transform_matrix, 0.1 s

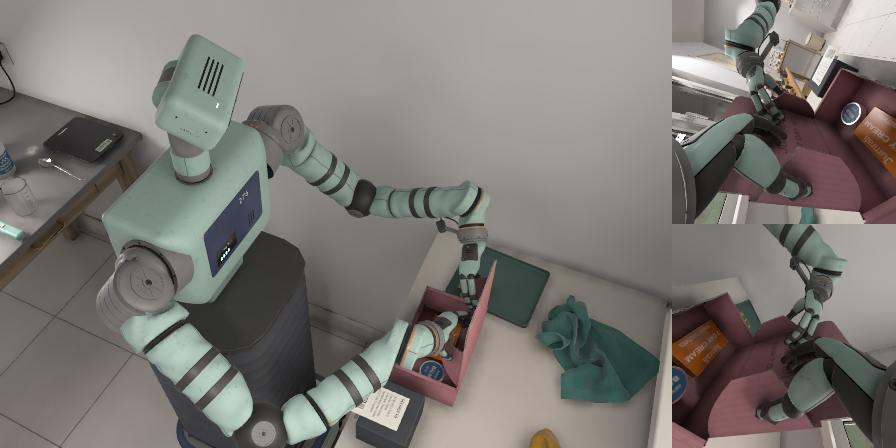R 538 72 181, 42 19 -89, 10 96 26, 62, tips 13 2 104, 18 77 105, 3 76 105. L 538 198 182, 43 -19 -88, -11 96 -26, 63, tips 13 -2 104, 18 -77 105, 3 -77 105. Base. Camera 614 -583 1251, -31 59 -75, 90 44 -3
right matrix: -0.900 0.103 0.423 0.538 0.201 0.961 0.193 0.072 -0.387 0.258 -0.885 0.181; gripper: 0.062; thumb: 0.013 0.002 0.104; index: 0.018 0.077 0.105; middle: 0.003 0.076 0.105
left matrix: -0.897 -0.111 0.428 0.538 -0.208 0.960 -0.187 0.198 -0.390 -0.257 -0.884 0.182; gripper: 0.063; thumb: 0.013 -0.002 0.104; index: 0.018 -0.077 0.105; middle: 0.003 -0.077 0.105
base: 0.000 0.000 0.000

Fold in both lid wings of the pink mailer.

right matrix: -0.901 0.103 0.422 0.538 0.200 0.961 0.192 0.069 -0.385 0.258 -0.886 0.182; gripper: 0.066; thumb: 0.014 0.001 0.105; index: 0.018 0.084 0.105; middle: 0.003 0.083 0.105
left matrix: -0.899 -0.107 0.425 0.538 -0.205 0.960 -0.191 0.200 -0.388 -0.258 -0.885 0.184; gripper: 0.047; thumb: 0.014 -0.008 0.105; middle: 0.003 -0.076 0.105
